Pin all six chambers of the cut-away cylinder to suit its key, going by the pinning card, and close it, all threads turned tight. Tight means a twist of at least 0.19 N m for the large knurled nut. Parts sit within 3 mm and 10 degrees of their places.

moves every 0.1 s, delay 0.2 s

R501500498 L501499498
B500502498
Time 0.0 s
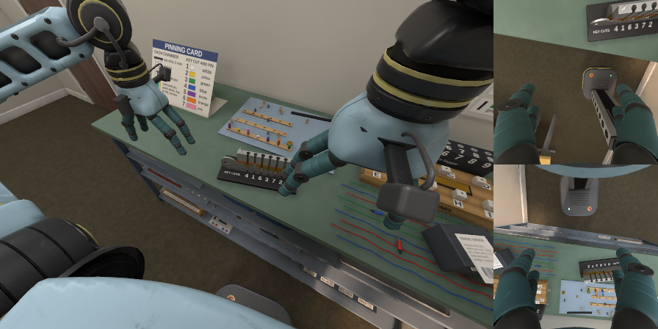C551 R530553279500600500406500535111t519434631i519566631m481566631r481434631e599513250 L450571327500600500594500465112t519566631i519434631m481434631r481566631e388539288 E520550

B500507492
L500500499 B500515484
B500523476
B500530468
B501536460
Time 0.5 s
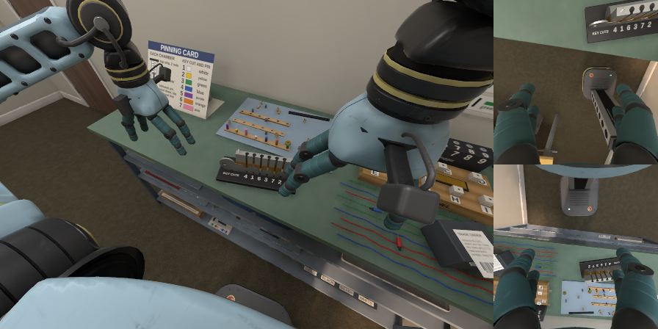C551 R532550283500600500406500535111t519434631i519566631m481566631r481434631e601510254 L453568331500600500594500465112t519566631i519434631m481434631r481566631e390535292 E520550

R498499500 B501543454
B502548448
B502553443
B502557439
B502560435
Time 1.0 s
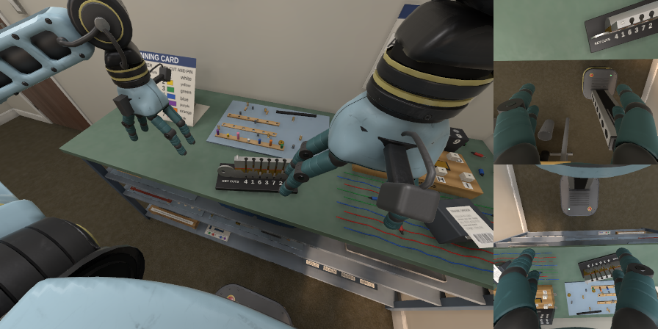C551 R531549280500600500407500537111t519434631i519566631m481566631r481434631e601510251 L453568329500600500593500463112t519566631i519434631m481434631r481566631e391535289 E520550

B503562432
R500500499 B503563431
B503564431
B503563432
B503562433
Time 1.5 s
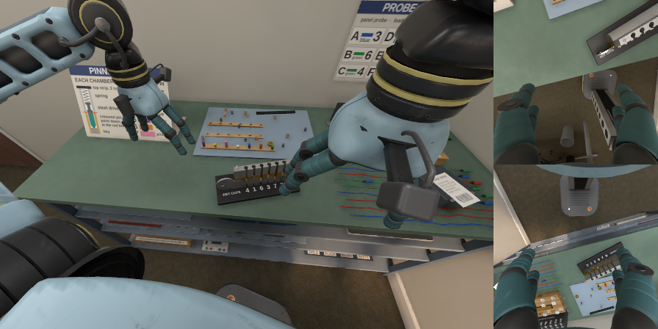C551 R529551282500600500407500536111t519434631i519566631m481566631r481434631e600511253 L450570330500600499593500464112t519566631i519434631m481434631r481566631e389537290 E520550

B503559436
B503556440
B502552444
B501547449
B501541455
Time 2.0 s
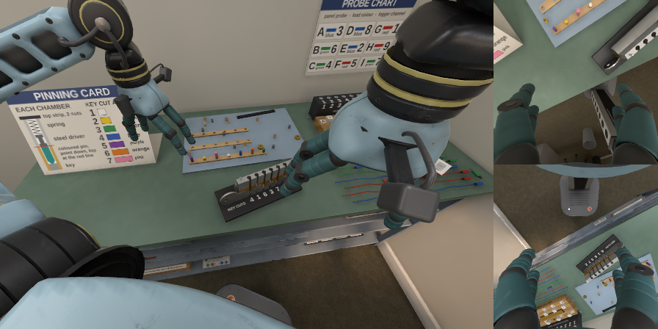C549 R526553284500600500407500536111t519434631i519566631m481566631r481434631e597513255 L448572332500600499593500464112t519566631i519434631m481434631r481566631e387539292 E520550

B501535462
B500528470
B500521478
B500513485
B500506493
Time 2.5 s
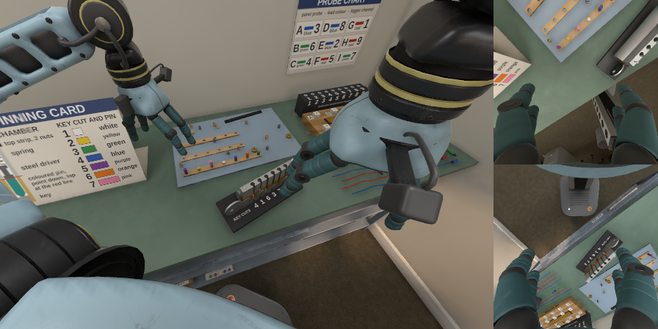C551 R530551282500600500406500535111t519434631i519566631m481566631r481434631e600512252 L450570330500600499594499465112t519566631i519434631m481434631r481566631e389537290 E520550

hold
hold
hold
hold
hold
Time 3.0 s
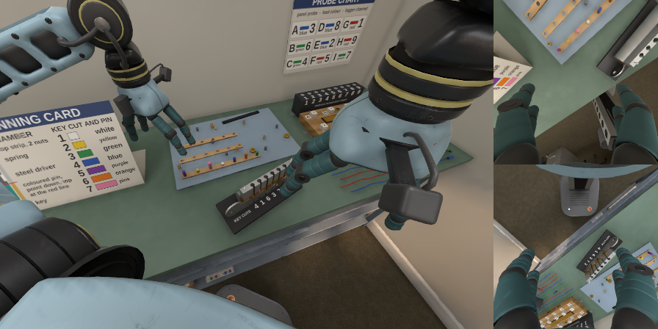C551 R532552280500600500406500534111t519434631i519566631m481566631r481434631e601512252 L452571327500600500594500466112t519566631i519434631m481434631r481566631e390538289 E520550

L500500500500498500500
L502500503501494501500
L504500509503487501500
L506501516505478501500e507495509
L508502523507469501500e509495512
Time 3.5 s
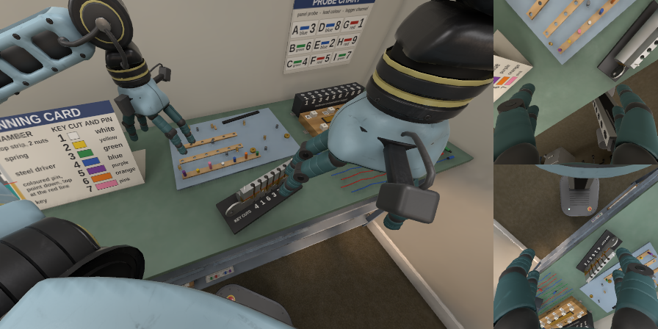C551 R532552280500600500406500534111t519434631i519566631m481566631r481434631e601512252 L452571328500600500595500468112t519566631i519434631m481434631r481566631e390538289 E520550

L511504529509461500500e513496517
L516506535511454499500e516497521
L522508539512449497500e519500525
L528511542513444493500e523503528
L534515544514440489500e525508530
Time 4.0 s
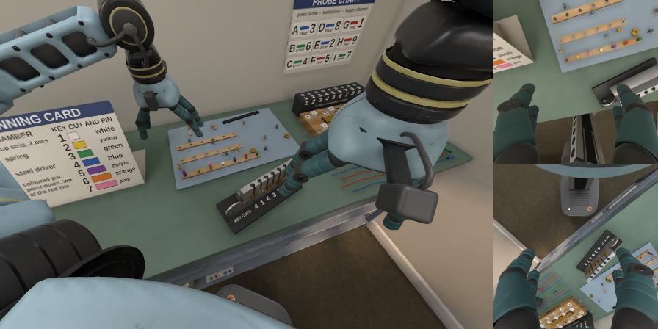C551 R532552281500600500406500534111t519434631i519566631m481566631r481434631e601512252 L456573339497600509599502517112t519566631i519434631m481434631r481566631e394536294 E520550

L539520544513437485500e527515531
L543526543511436481500e528523531
L546531539509435478500e529531530
L547535535506436475500e529536527
L546539531503436473500e527541523
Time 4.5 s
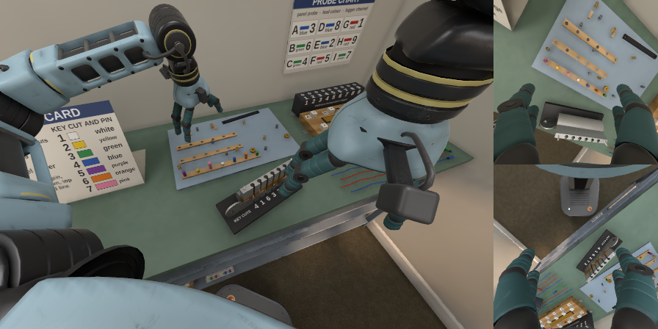C551 R532552280500600500406500534111t519434631i519566631m481566631r481434631e601512252 L469580357499598522553482583112t519566631i519434631m481434631r481566631e404539306 E520550

L542541526500438472500e525544516
L537542521498441472500e522545512
L531542517496445474500e519544507
L524540513494451477500e516542503
L519536510493457480500e513537500
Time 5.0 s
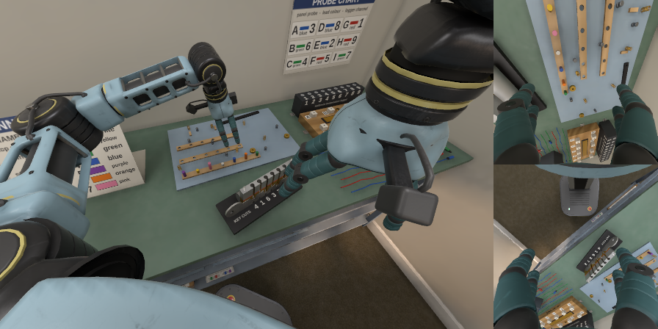C551 R532552280500600500406500534111t519434631i519566631m481566631r481434631e601512252 L486596369511595528465478591112t519566631i519434631m481434631r481566631e415554315 E520550

L513530506494465484500e509530498
L509523504496474488500e507522498
L505514502497484492500e504514498
L503507500
hold
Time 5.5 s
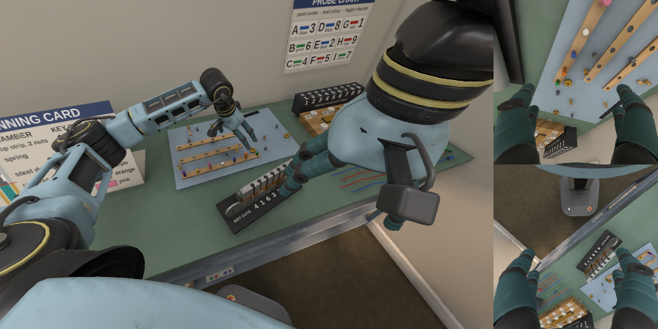C551 R532552280500600500406500534111t519434631i519566631m481566631r481434631e601512251 L493608373519594528421498561112t519566631i519434631m481434631r481566631e420568315 E520550

hold
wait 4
L500498498
hold
hold
L500499498
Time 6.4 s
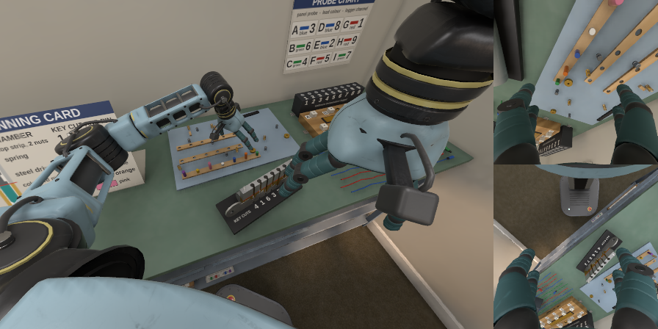C551 R532552280500600500406500534111t519434631i519566631m481566631r481434631e601512252 L493610373520594528419500558112t519566631i519434631m481434631r481566631e420570315 E520550

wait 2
L500505499500492501500t500492500i500508500m500508500r500492500
L499510499500485501500t500488500i500512500m500512500r500488500
L499515500501479501500t500489500i500512500m500512500r500489500
L499517500501477500500t500489500i500511500m500511500r500489500
L499517500501476500500t500489500i500511500m500511500r500489500
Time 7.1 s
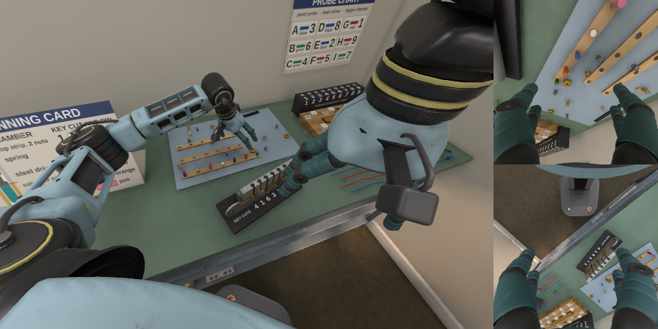C551 R532552280500600500406500534111t519434631i519566631m481566631r481434631e601512252 L493610373519594528417500555107t519561631i519438631m481438631r481562631e421570315 E520550

L499517499500477500500t500489500i500511500m500511500r500489500
L499517499500481500500t500489500i500511500m500511500r500489500
L499517498500487500500t500489500i500511500m500511500r500489500
L499512498500492500500t500489500i500511500m500511500r500489500
Lt500488500i500511500m500511500r500489500
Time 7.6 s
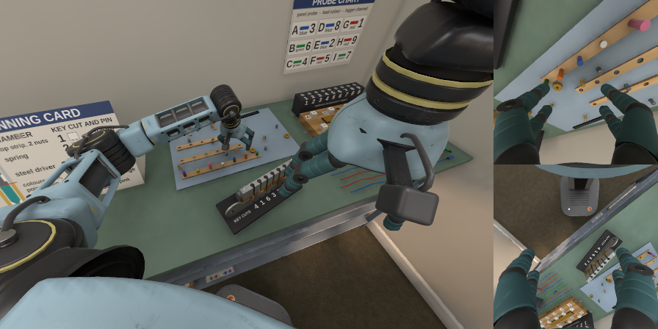C551 R532552280500600500406500534111t519434631i519566631m481566631r481434631e601512252 L492618374508594533403500524069t519542631i519457631m481457631r481544631e423573315 E520550

Lt500488500i500512500m500512500r500488500
L500500499t500488500i500512500m500512500r500488500
Lt500494499i500511499m500511499r500488499
Lt500496499i500506499m500506499r500494499
L500500499t500498499
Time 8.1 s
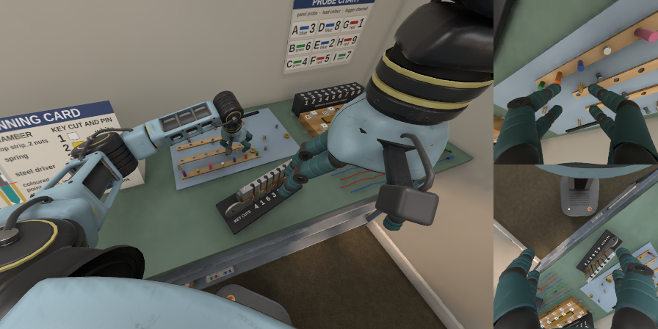C551 R532552280500600500406500534111t519434631i519566631m481566631r481434631e601512252 L492621374505594533402500517034t519523632i519473632m481473632r481527632e424574315 E520550

L496505496t500494499i500507498m500507498r500493498
L493512494501500499500t500499500i500504499m500504499r500496499
L492520494t500495498i500510497m500510497r500490497
L494525495t500502501i500498501m500498501r500502501
L496525497
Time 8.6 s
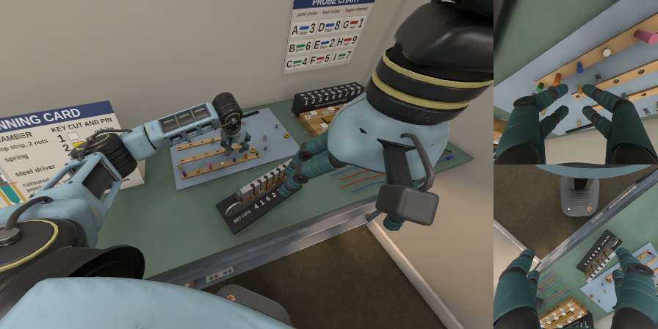C551 R532552280500600500406500534111t519434631i519566631m481566631r481434631e601512252 L491623373506594533401500517018t519517630i519482630m481482630r481517630e423575314 E520550

L498521498
L500513498i500498501m500498501r500502501
L500506498t500501500
hold
hold
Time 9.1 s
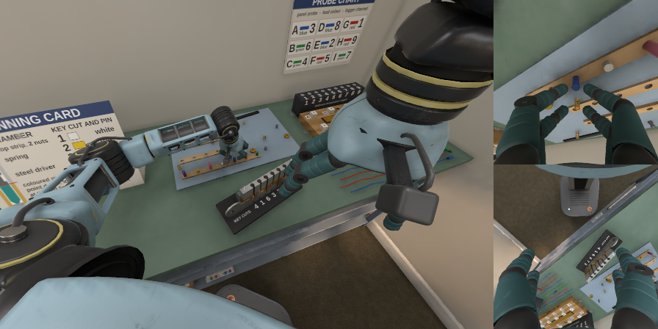C551 R532552280500600500406500534111t519434631i519566631m481566631r481434631e601512252 L489631372506594534401500517021t519518631i519481631m481481631r481519631e421578312 E520550

hold
Lt500495500i500505500m500505500r500495500
hold
Lt500495500i500505500m500505500r500495500
Lt500496500i500505500m500505500r500495500
Lt500497499i500505498m500505498r500495498
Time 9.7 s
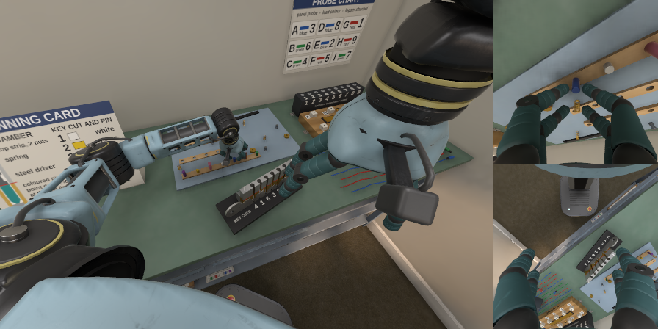C551 R532552280500600500406500534111t519434631i519566631m481566631r481434631e601512252 L489632372506594534402500517017t519517631i519483631m481483631r481517631e421578312 E520550

Lt500493497i500511496m500510496r500490496
Lt500490495i500516493m500514493r500485493
Lr500488495
Lm500509496
Lt500491497
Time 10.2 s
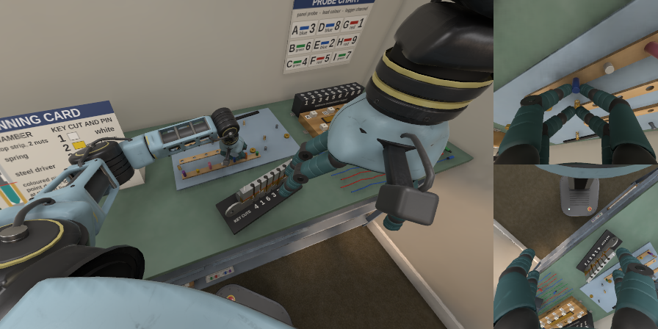C551 R532552280500600500406500534111t519434631i519566631m481566631r481434631e601512252 L489632372506594534402500517008t519512630i519488630m481492629r481507629e421578312 E520550

hold
hold
L500491499
L501482499500501501500
L502470496500503501500t500492497i500514494m500507497r500493497
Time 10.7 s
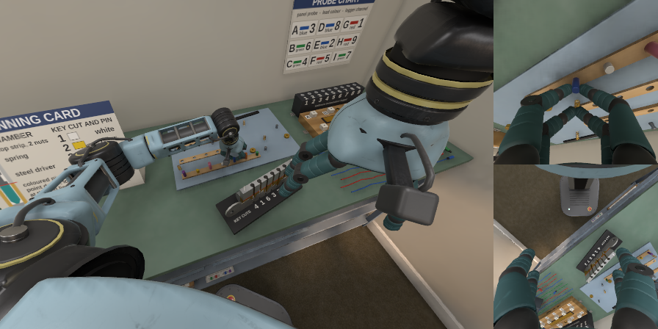C551 R532552280500600500406500534111t519434631i519566631m481566631r481434631e601512252 L489632372506594534402500517007t519511630i519488630m481494628r481506628e421578312 E520550

L504461491500505501500
L509456477500509500500i500513494
L514455464500513500500t500493497i500512495r500494497
L519458451499516500500m500506497
L522461444499518500500
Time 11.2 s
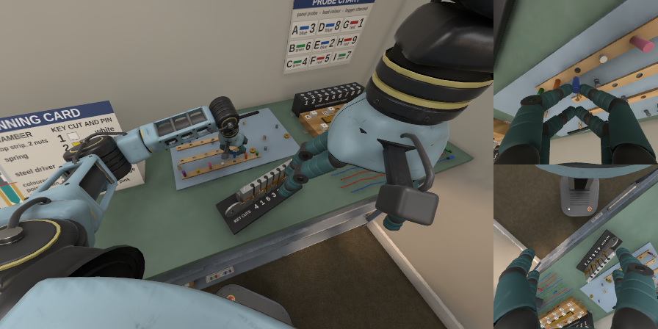C551 R532552280500600500406500534111t519434631i519566631m481566631r481434631e601512252 L491621370507594534402500522007t519511630i519488630m481494628r481506628e420575313 E520550

L524463440499518500500e500490504
L524465438499518500500
L524467438499518501500
L523469440499518501500
L521477445499516501500
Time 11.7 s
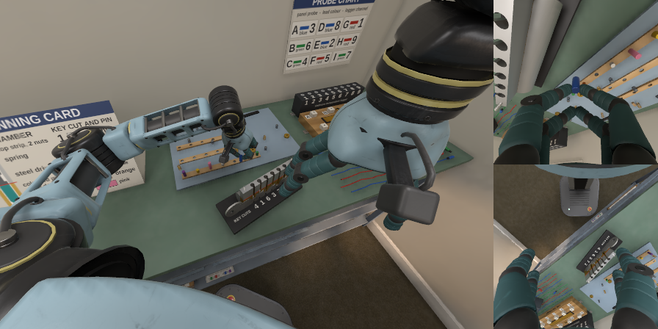C551 R532552280500600500406500534111t519434631i519566631m481566631r481434631e601512252 L498607352514594532409500541007t519511630i519488630m481494628r481506628e419571314 E520550

L518487452499514500500
L513500466499510500500
L508509479499507500500
L503510490
L501507495
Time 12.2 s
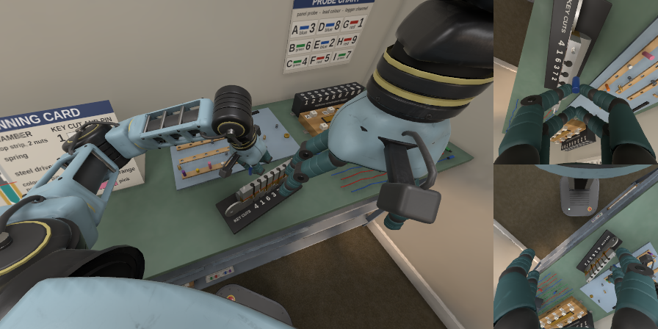C551 R532552280500600500406500534111t519434631i519566631m481566631r481434631e601512252 L507597329521594528421500561007t519511630i519488630m481494628r481506628e423569316 E520550

hold
hold
hold
hold
L501508499
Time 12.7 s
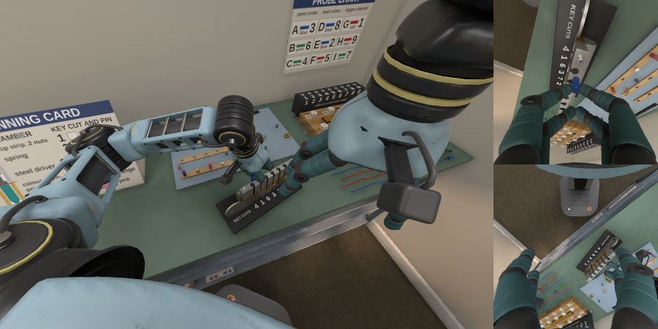C551 R532552280500600500406500534111t519434631i519566631m481566631r481434631e601512252 L508600327521594526423500564007t519511630i519488630m481494628r481506628e424571316 E520550

L501515499
L501517499
L501513499
L501510499
L500509499
L500510499
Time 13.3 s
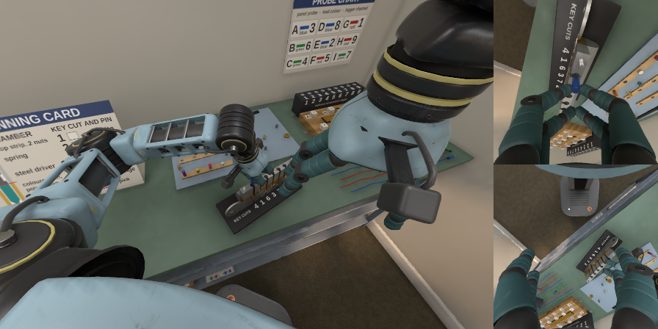C551 R532552280500600500406500534111t519434631i519566631m481566631r481434631e601512252 L508604327521594526423500564007t519511630i519488630m481494628r481506628e423572315 E520550

L500510498
hold
hold
hold
L500500499
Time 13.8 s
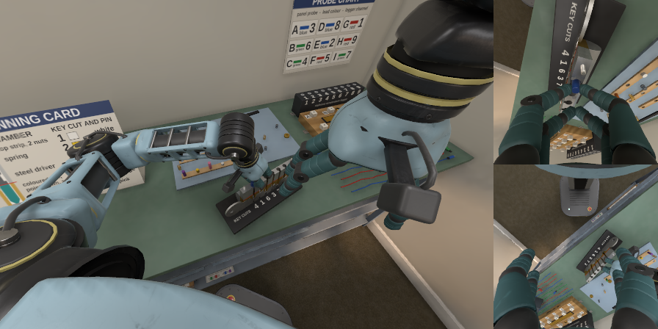C551 R532552280500600500406500534111t519434631i519566631m481566631r481434631e601512252 L508608327521594526423500564007t519511630i519488630m481494628r481506628e423574314 E520550

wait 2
Lt500496499i500507498m500503499r500497499
Lt500501500i500501500m500499500r500499500
Lt500502500i500498500m500498500r500502500
Lt500504500i500496500m500496500r500504500
Lt500505500i500494500m500493501r500508501
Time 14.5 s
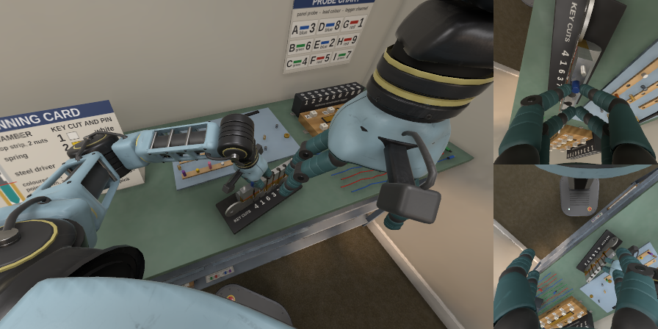C551 R532552280500600500406500534111t519434631i519566631m481566631r481434631e601512252 L508609327521594526423500564008t519512631i519488631m481493629r481506629e423574314 E520550

Lm500492502r500509502
Lm500493502r500508502
Lt500502500m500495501
Lr500503501
Lm500498500r500502500
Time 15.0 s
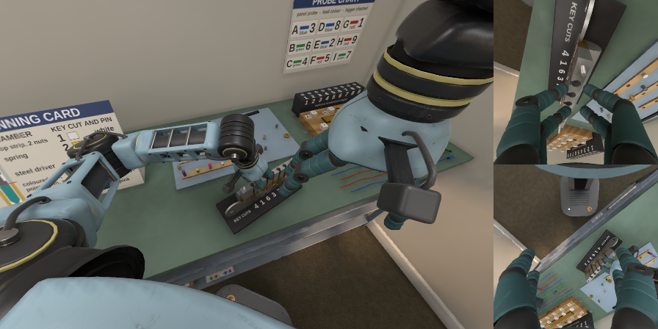C551 R532552280500600500406500534111t519434631i519566631m481566631r481434631e601512252 L508609327521594526423500564020t519518631i519482631m481485630r481515630e423574314 E520550

L500496499
L500489499r500501500
L496483503500501500500
L491479511500502500500
L483484523500504500500
L475495535501505500500
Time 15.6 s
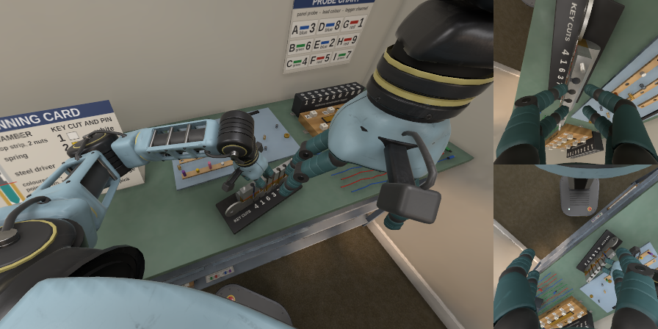C551 R532552280500600500406500534111t519434631i519566631m481566631r481434631e601512252 L508606327521594526423500564022t519519631i519481631m481482631r481519631e423573315 E520550

L468507543501505500500
L464515549501505500500
L462519551501506500500
L462520552501506500500
L462522551501506500500
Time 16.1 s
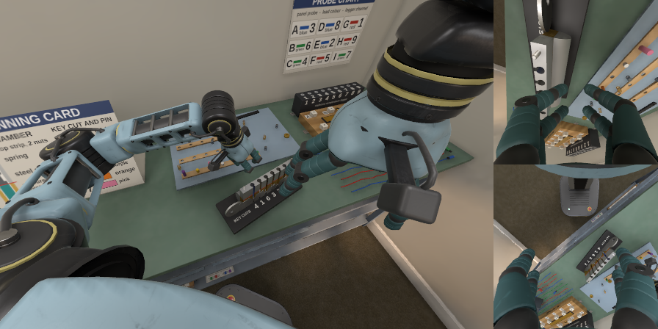C551 R532552280500600500406500534111t519434631i519566631m481566631r481434631e601512252 L499605340523594525427500568022t519519631i519481631m481481631r481519631e413570311 E520550

L463523549501505500500e487496491
L468525543501505500500
L474527534501504500500
L483528522501503500500
L491525512501502500500
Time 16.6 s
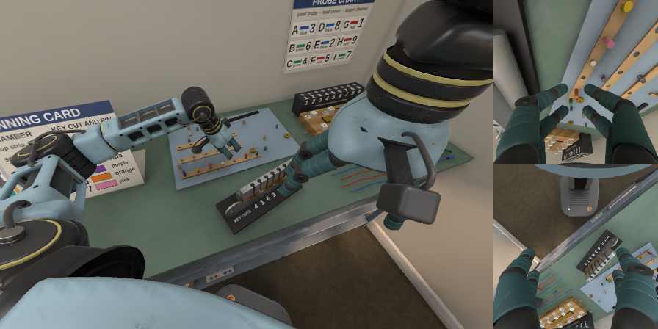C551 R532552280500600500406500534111t519434631i519566631m481566631r481434631e601512252 L484614360526594523433500574022t519519631i519481631m481482631r481519631e406569306 E520550

L496519504
hold
L500505499
hold
hold
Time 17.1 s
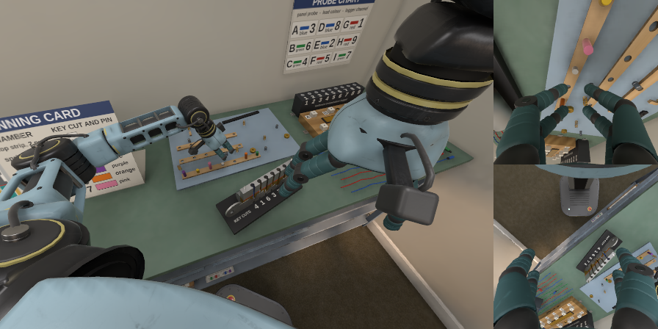C551 R532552280500600500406500534111t519434631i519566631m481566631r481434631e601512252 L480624366526594522435500576022t519519631i519481631m481481631r481519631e406571305 E520550

hold
L501506498
L502513498
L502521498
L502525498
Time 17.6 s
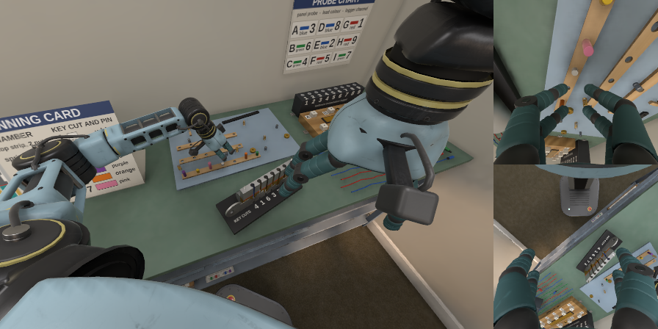C551 R532552280500600500406500534111t519434631i519566631m481566631r481434631e601512252 L480625366526594522435500576022t519519631i519481631m481481631r481519631e406571305 E520550

L501523498
L501518499500500500500
L501511498
hold
hold
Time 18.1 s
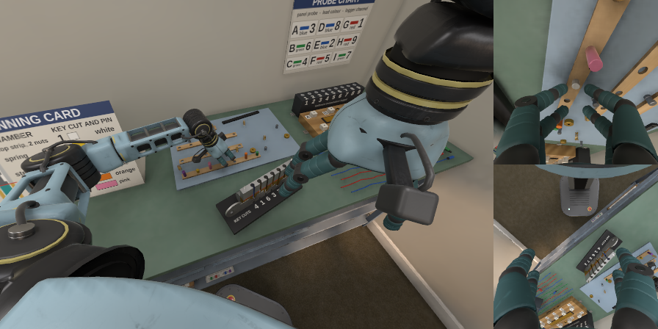C551 R532552280500600500406500534111t519434631i519566631m481566631r481434631e601512252 L480633366526594522435500576022t519519631i519481631m481481631r481519631e407574305 E520550

L500500499
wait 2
Lt500496500i500505500m500504500r500495500
hold
Lt500496500i500505500
Lt500496500i500505500m500504500r500496500
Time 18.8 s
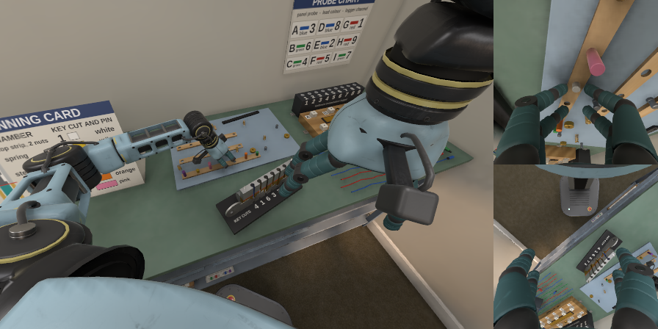C551 R532552280500600500406500534111t519434631i519566631m481566631r481434631e601512252 L480635366526594522435500576020t519518631i519482631m481482631r481518631e407575305 E520550

Lt500496500
Lt500499500i500502499m500501500r500498499
Lt500497498i500508496m500506497r500493497
Lt500496498i500510496m500507497r500492497
Lt500495498i500511496m500508497r500492497
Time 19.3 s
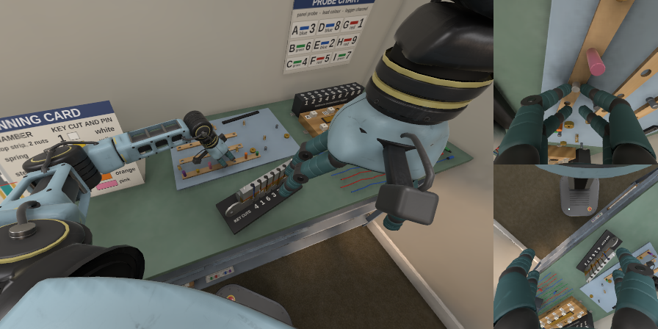C551 R532552280500600500406500534111t519434631i519566631m481566631r481434631e601512252 L480635366526594522435500576010t519513631i519487631m481487631r481512631e407575305 E520550

Lt500494497i500512495r500494497
Lt500493497i500513494m500506497r500494497
Lt500492497i500514494m500507497r500493497
Lt500491496i500515493m500508496r500493496
hold
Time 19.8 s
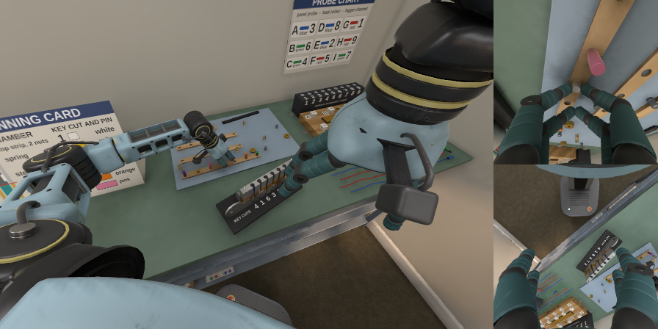C551 R532552280500600500406500534111t519434631i519566631m481566631r481434631e601512252 L480635366526594522435500576009t518514630i519488631m481493628r481506628e407575305 E520550

hold
L500491499500500501500
L501482499
L502470497
L506461492
